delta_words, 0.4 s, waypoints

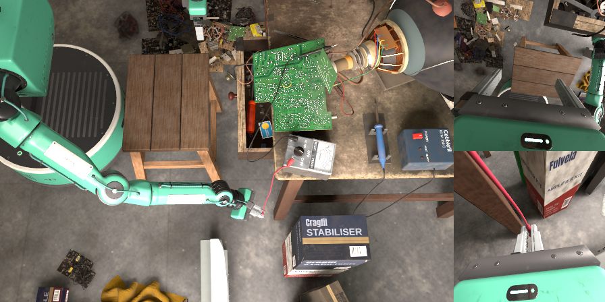R 93 1657 360, 69 69 -19, -29 2 -96, 8. L -102 1133 838, 0 100 0, 1 0 -100, 110. Camera 1888, -2 94 34, 100 2 0

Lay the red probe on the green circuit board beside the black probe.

R left 64 up 145 near 5 tipnear 20 ccw 12 tipleft 4 close 8 L right 0 tipaway 0
